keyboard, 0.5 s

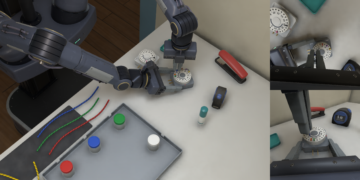R 154 1143 838, 90 36 24, 26 0 -97, 74. L 159 1089 856, 0 100 0, 100 0 -6, 5. Camera 1966, 0 82 57, 100 0 0

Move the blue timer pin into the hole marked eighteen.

R> x10 L> d10 s11 q37 x5
